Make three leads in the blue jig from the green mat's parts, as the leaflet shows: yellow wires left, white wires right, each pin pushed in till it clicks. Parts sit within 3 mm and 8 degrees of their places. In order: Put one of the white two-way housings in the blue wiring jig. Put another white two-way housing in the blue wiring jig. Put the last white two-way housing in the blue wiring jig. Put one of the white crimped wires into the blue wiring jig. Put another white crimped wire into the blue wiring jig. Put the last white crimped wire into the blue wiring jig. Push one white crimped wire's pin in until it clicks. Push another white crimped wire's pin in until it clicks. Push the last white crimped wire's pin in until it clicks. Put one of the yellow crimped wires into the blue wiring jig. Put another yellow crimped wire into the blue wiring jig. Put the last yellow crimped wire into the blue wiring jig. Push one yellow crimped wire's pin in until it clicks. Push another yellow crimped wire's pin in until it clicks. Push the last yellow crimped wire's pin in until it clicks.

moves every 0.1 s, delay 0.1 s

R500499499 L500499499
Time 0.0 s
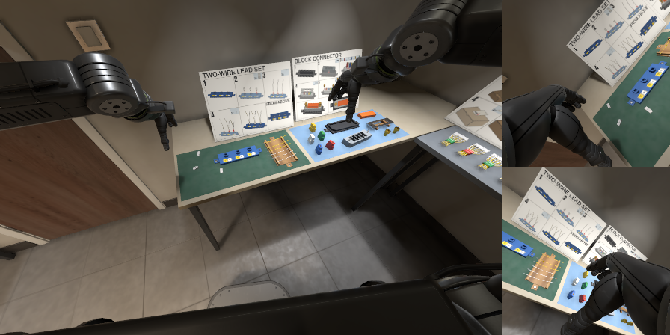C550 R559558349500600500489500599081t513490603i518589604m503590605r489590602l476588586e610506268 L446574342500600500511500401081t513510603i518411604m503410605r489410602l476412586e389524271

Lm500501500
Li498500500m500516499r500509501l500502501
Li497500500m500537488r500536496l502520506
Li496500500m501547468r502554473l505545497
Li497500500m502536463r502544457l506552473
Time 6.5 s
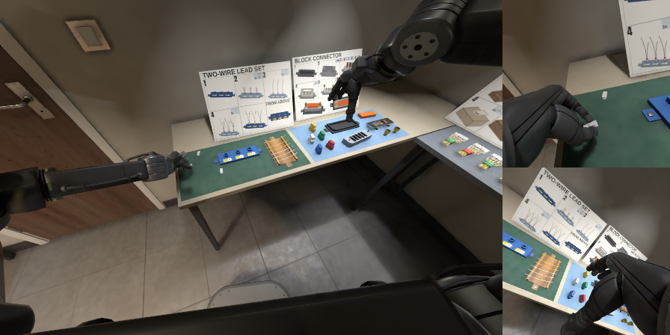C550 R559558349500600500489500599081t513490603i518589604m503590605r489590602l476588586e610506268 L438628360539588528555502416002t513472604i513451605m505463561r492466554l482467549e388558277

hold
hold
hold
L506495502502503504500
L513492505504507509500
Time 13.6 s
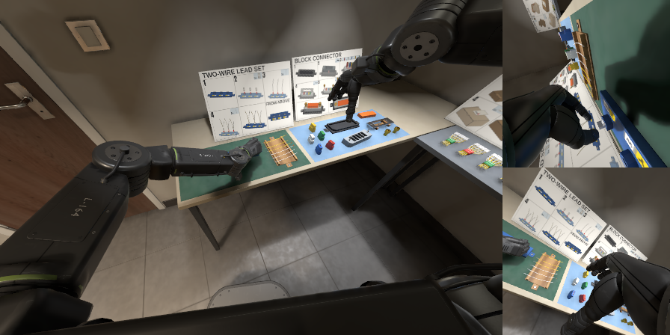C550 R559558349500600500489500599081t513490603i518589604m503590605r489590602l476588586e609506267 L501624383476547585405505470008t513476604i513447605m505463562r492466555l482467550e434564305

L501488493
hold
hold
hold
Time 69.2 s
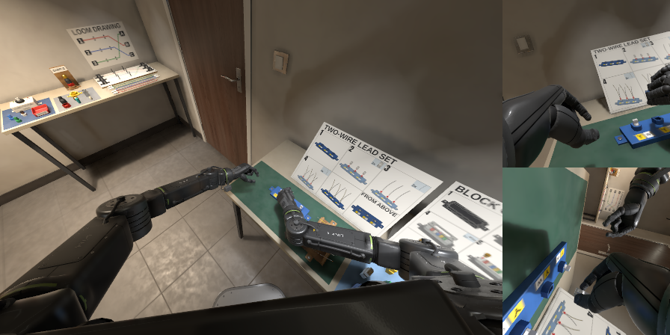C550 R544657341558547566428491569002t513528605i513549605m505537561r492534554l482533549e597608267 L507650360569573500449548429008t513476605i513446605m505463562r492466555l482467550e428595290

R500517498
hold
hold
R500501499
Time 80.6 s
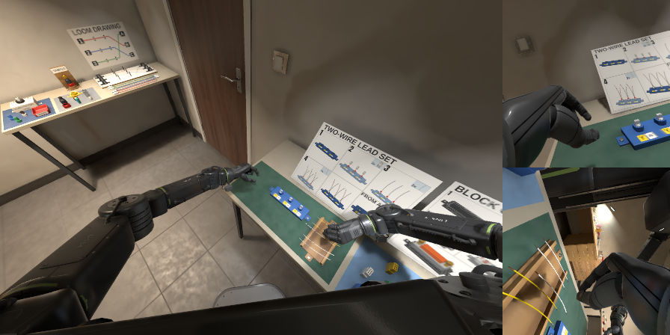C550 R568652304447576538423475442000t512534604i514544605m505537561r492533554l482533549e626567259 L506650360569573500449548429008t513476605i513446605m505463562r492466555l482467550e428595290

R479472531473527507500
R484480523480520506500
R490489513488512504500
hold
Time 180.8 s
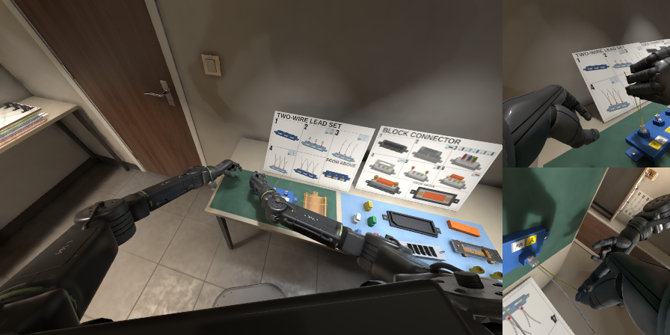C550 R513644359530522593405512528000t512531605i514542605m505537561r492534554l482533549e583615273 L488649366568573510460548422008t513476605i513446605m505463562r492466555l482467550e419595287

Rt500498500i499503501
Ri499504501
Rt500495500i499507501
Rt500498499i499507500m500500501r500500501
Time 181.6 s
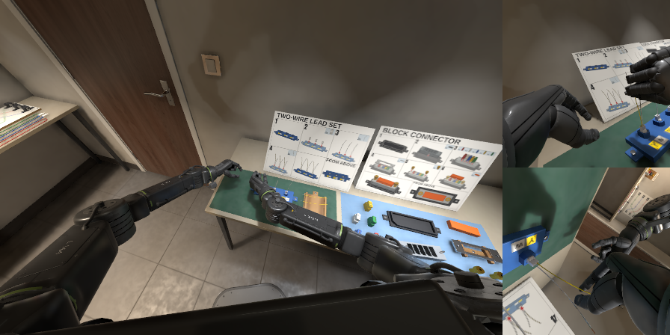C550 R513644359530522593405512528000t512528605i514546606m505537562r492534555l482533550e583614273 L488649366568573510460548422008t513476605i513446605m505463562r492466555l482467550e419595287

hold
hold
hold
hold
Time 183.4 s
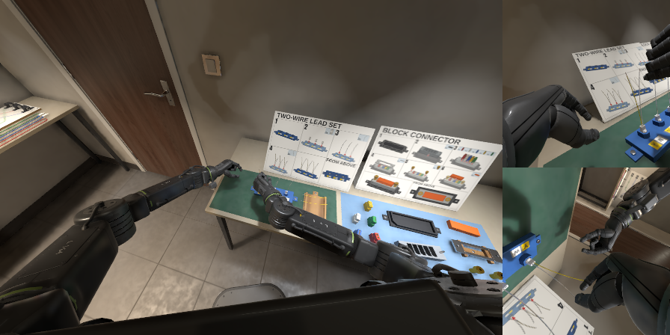C550 R519637350536536586408499539001t512529605i514549605m505537562r492534555l482533550e588614268 L488649366568573510460548422008t513476605i513446605m505463562r492466555l482467550e419595287

R550471491484522530500
R550478490484523530500
R551484490484523530500
R551492490484523530500
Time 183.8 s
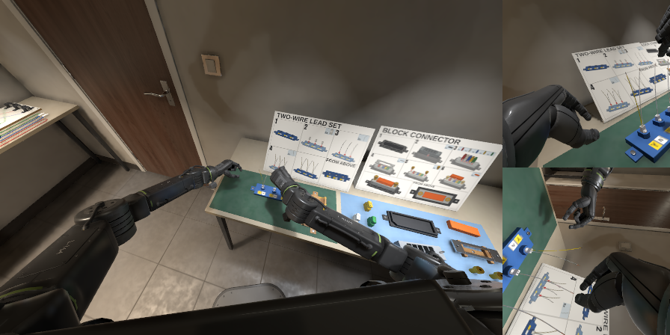C550 R536629346537565566426478564001t512529605i514549605m505537562r492534555l482533550e600609262 L488649366568573510460548422008t513476605i513446605m505463562r492466555l482467550e419595287

R552499491484523531500
R552506491484523531500
R552513491484523530500
R552521491484522530500
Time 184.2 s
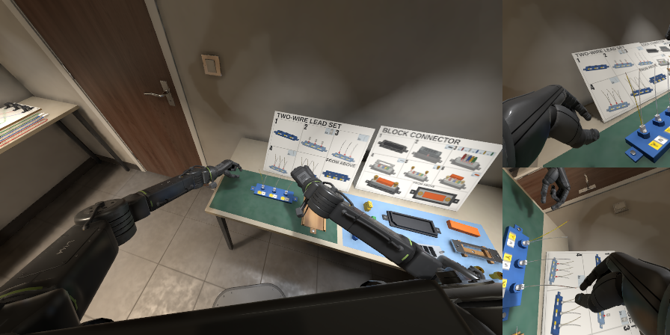C550 R550631343527584547449471581001t512529605i514549605m505537562r492534555l482533550e606605256 L488649366568573510460548422008t513476605i513446605m505463562r492466555l482467550e419595287

R553528491484522530500
R553536491484522530500e520479476
R553541490484522530500
R551544490484522528500
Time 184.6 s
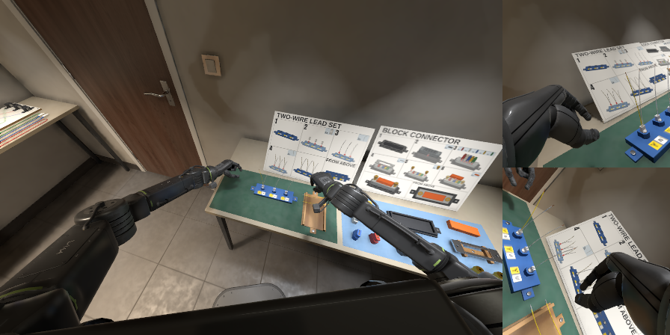C550 R565640340506596527479475594001t512529605i514549605m505537562r492534555l482533550e614598248 L488649366568573510460548422008t513476605i513446605m505463562r492466555l482467550e419595287

R548544491485520526500
R537542493489516520500
R526540495492511514500
R514535496
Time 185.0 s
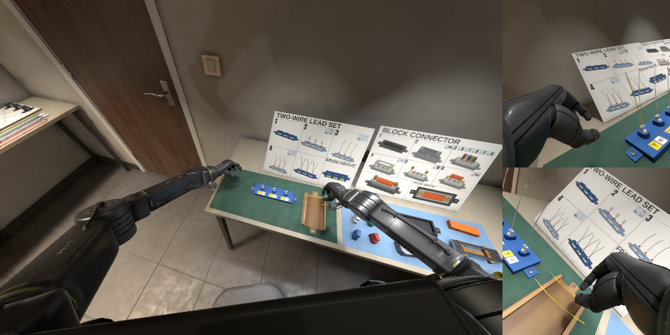C550 R579656337482598513505488599001t512529605i514549605m505537562r492534555l482533550e617594243 L488649366568573510460548422008t513476605i513446605m505463562r492466555l482467550e419595287

R506528498498503503500
R501518498
R499509499
hold
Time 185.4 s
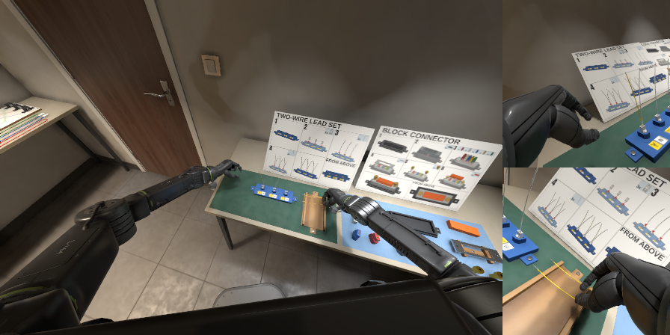C550 R581663337479597511508490599001t512529605i514549605m505537562r492534555l482533550e615597243 L488649366568573510460548422008t513476605i513446605m505463562r492466555l482467550e419595287

hold
hold
R499503499
R499507498
R498511498
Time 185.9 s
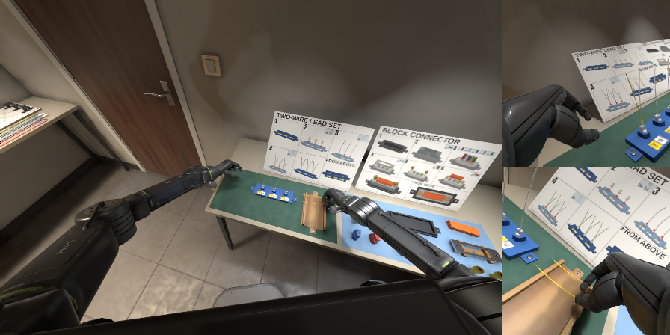C550 R580664337480597511508490599001t512529605i514549605m505537562r492534555l482533550e614597243 L488649366568573510460548422008t513476605i513446605m505463562r492466555l482467550e419595287

R499512498
R499510499501500500500
R499507499
R499504499
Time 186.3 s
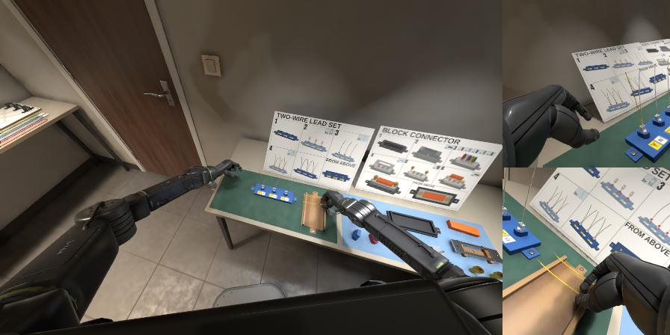C550 R580667337480597512508490599001t512529605i514549605m505537562r492534555l482533550e613599243 L488649366568573510460548422008t513476605i513446605m505463562r492466555l482467550e419595287

R499502499
hold
hold
hold
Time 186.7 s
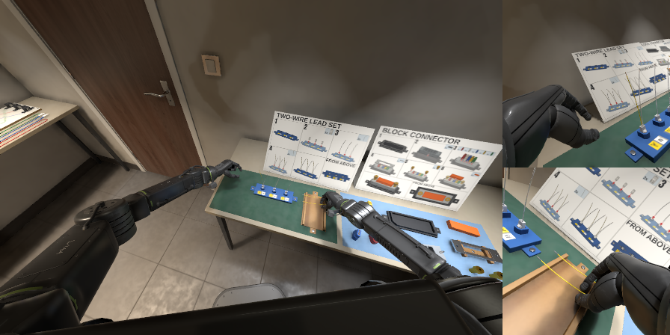C550 R580669337480597512508489599001t512529605i514549605m505537562r492534555l482533550e612600243 L488649366568573510460548422008t513476605i513446605m505463562r492466555l482467550e419595287

Rt500503500i500498500
Rt500505500i500496500
Rt500505500
Rt500505500i500496500
Rt500502500i500498500
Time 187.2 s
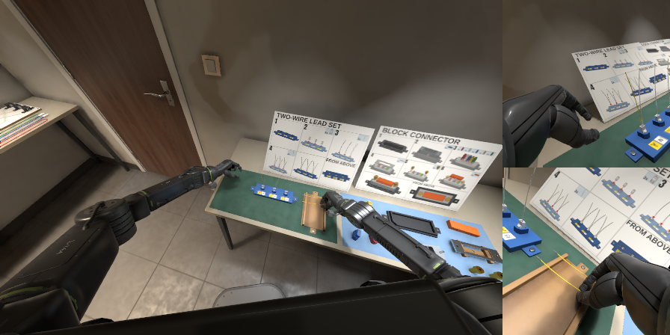C550 R580669337480597512508489599000t512533605i514546605m505537562r492534555l482533550e612600243 L488649366568573510460548422008t513476605i513446605m505463562r492466555l482467550e419595287

Rt500501499i500499499m500500499r499500499l500500499
hold
hold
Rm500500499
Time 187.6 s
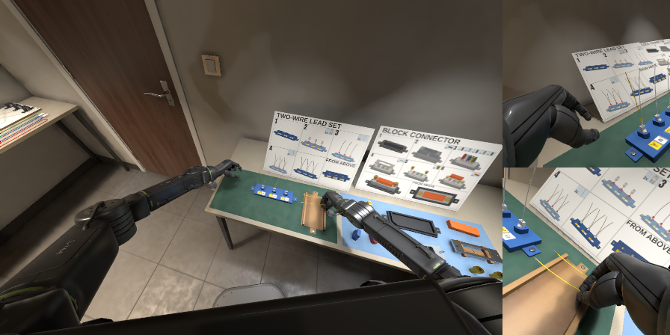C550 R580669337480597512508489599000t512533604i514546605m505537561r491534555l482533549e612600243 L488649366568573510460548422008t513476605i513446605m505463562r492466555l482467550e419595287

Ri500499500
Rt501501500
hold
hold
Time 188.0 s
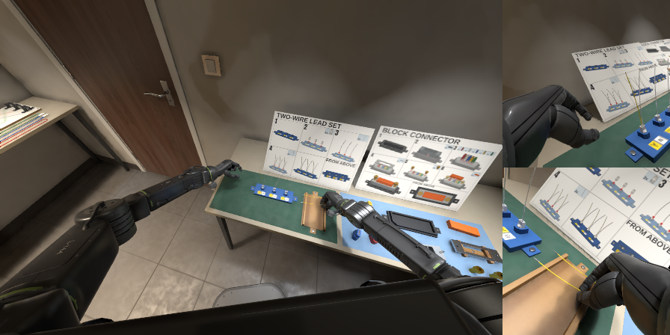C550 R580669337480597512508489599000t513533604i514546605m505537561r491534555l482533549e612600243 L488649366568573510460548422008t513476605i513446605m505463562r492466555l482467550e419595287

R499495499
R499491499
R499487499t500501500
R499485499
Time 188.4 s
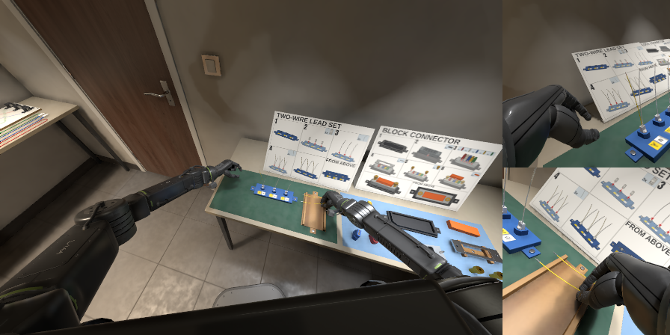C550 R580667337480597512508489599000t513533604i514546605m505537561r491534555l482533549e613599243 L488649366568573510460548422008t513476605i513446605m505463562r492466555l482467550e419595287

R500488499
hold
R500496499
hold
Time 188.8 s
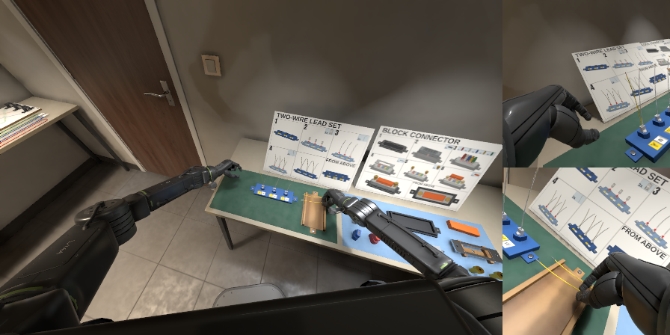C550 R580664337480597512508489599000t513533605i514546605m505537561r491534555l482533549e614598243 L488649366568573510460548422008t513476605i513446605m505463562r492466555l482467550e419595287

hold
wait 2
R493490500502496496500
R485479501505492491500
R474464503509486484500
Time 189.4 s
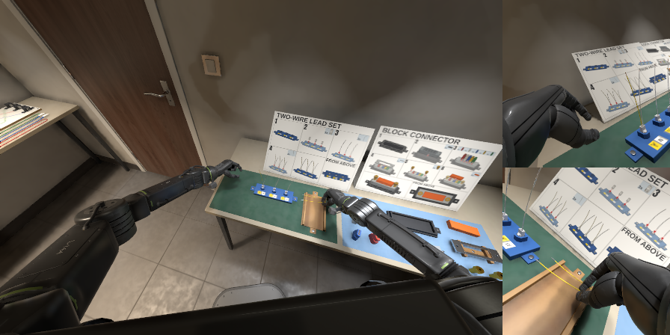C550 R579662337482598513504488599000t513533605i514546605m505537561r491534555l482533549e614598243 L488649366568573510460548422008t513476605i513446605m505463562r492466555l482467550e419595287

R465453503513482478500
R460446504515478474500
R457445504516477472500
R457449504516476471500
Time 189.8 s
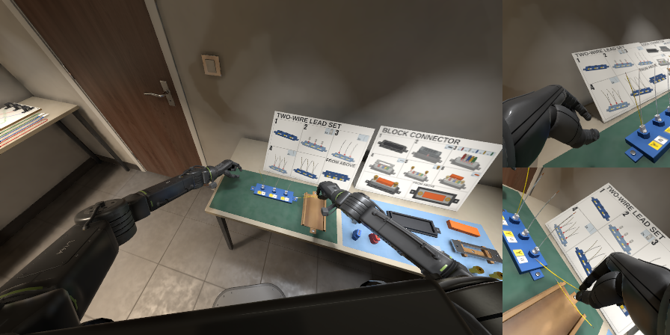C550 R569647339503597525479476595000t513533605i514546605m505537561r491534555l482533549e614597244 L488649366568573510460548422008t513476605i513446605m505463562r492466555l482467550e419595287

R457454504516476471500
R457461504516476471500
R457468504516476472500
R458476504516476472500
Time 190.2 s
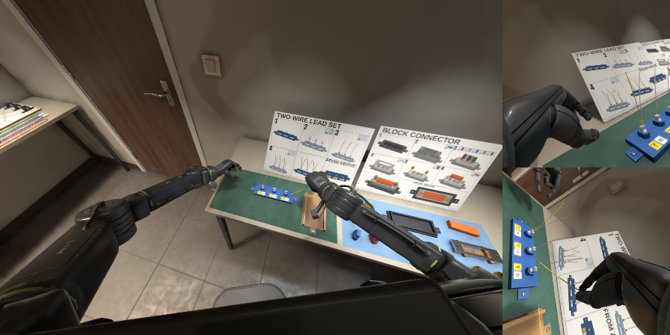C550 R558635341522588542452472583000t513533605i514546605m505537561r491534555l482533549e613598249 L488649366568573510460548422008t513476605i513446605m505463562r492466555l482467550e419595287

R458482504516476472500
R458489504517476471500
R459495504517476471500
R459503504516476471500
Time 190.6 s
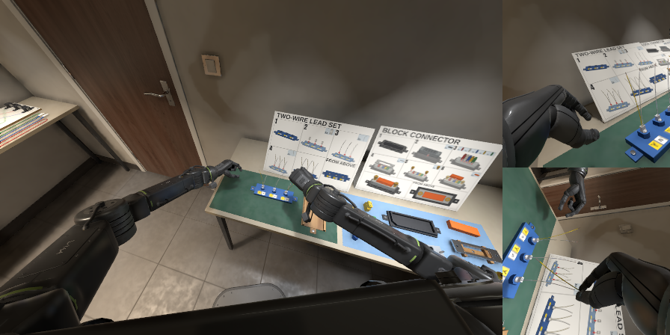C550 R544629343534568565422481560000t513533605i514546605m505537561r491534555l482533549e608603257 L488649366568573510460548422008t513476605i513446605m505463562r492466555l482467550e419595287

R459510504516476472500
R460516504516476472500
R461521504516476472500
R465521505515478474500
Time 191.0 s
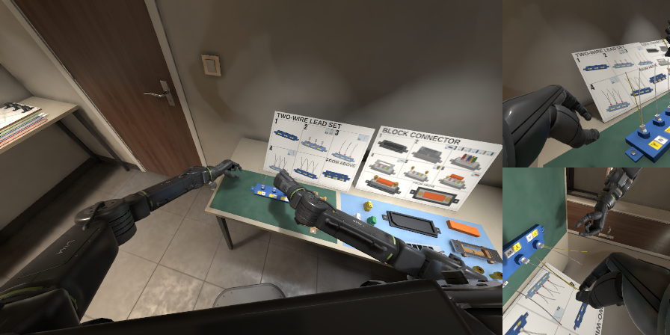C550 R532632346532544584407499537000t513533605i514546605m505537561r491534555l482533549e602607262 L488649366568573510460548422008t513476605i513446605m505463562r492466555l482467550e419595287

R470521506513480477500
R482517511509486483500
R494514516505491490500
R503510519502495495500
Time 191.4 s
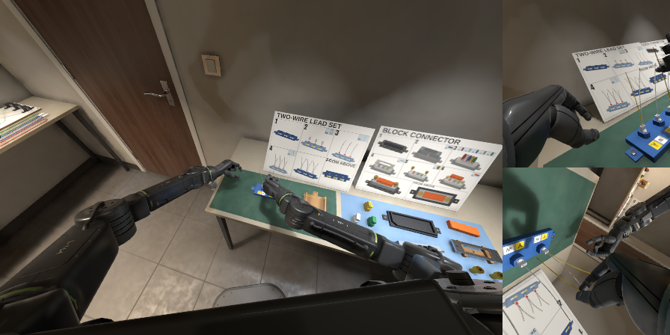C550 R524637349525528593404516521000t513533605i514546605m505537561r491534555l482533549e598608266 L488649366568573510460548422008t513476605i513446605m505463562r492466555l482467550e419595287

R506508518
R506504512e500496509
Re500497506
hold
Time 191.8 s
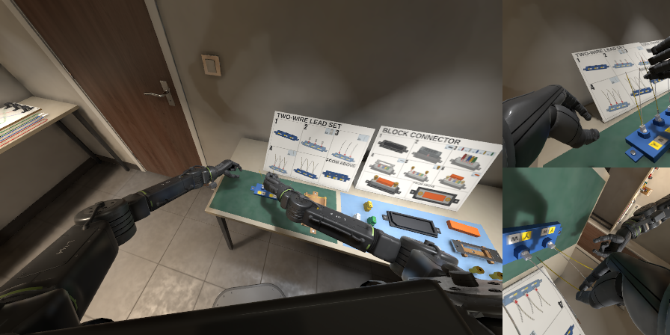C550 R526640354523527593403518519000t513533605i514546605m505537561r491534555l482533549e598607268 L488649366568573510460548422008t513476605i513446605m505463562r492466555l482467550e419595286

R500499500
hold
hold
R500502499502505499500
R500503499504509498500
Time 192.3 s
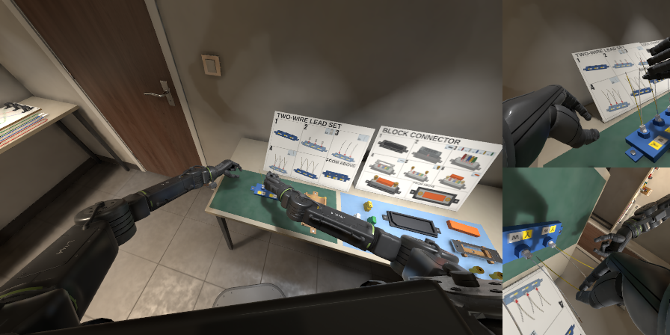C550 R526640354523527593403518519000t513533605i514546605m505537561r491534555l482533549e598607269 L488649366568573510460548422008t513476605i513446605m505463562r492466555l482467550e419595287

R499504498505511498500
R499503498505509498500
R499502498503506499500
hold
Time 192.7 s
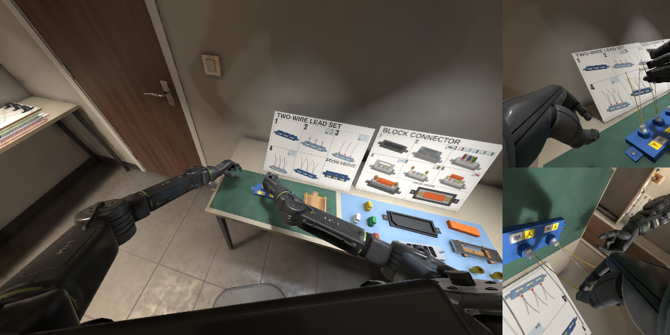C550 R526641354533523592406518529000t513533605i514546605m505537561r491534555l482533549e594611266 L488649366568573510460548422008t513476605i513446605m505463562r492466555l482467550e419595287

hold
hold
hold
R500500499501501499500
R500502499501502499500
